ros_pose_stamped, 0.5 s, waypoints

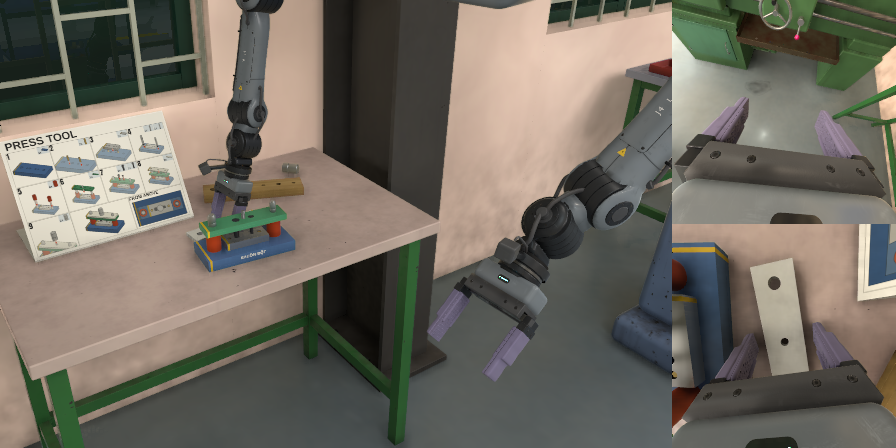R 259 -505 19, 34 -4 -94, -11 -99 0, 77. L 528 378 260, 73 -13 -67, -18 -98 0, 94. Base. Camera 1185 748 854, -64 -60 -48, -69 73 1
right_pose: {position: {x: 0.2591, y: -0.5046, z: 0.0193}, orientation: {x: 0.984, y: -0.056, z: 0.172, w: 0.009}}
right_gripper: {position: 0.0773}
left_pose: {position: {x: 0.5279, y: 0.3777, z: 0.2597}, orientation: {x: 0.910, y: -0.081, z: 0.404, w: 0.035}}
left_gripper: {position: 0.0940}
base: {forward: 0.0000, left: 0.0000, turn_left: 0.000}

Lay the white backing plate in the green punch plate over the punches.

right_pose: {position: {x: 0.2589, y: -0.5045, z: 0.0195}, orientation: {x: 0.984, y: -0.056, z: 0.172, w: 0.009}}
right_gripper: {position: 0.0403}
left_pose: {position: {x: 0.5283, y: 0.3773, z: 0.2598}, orientation: {x: 0.911, y: -0.077, z: 0.405, w: 0.035}}
base: {forward: 0.0003, left: -0.0007, turn_left: 0.001}
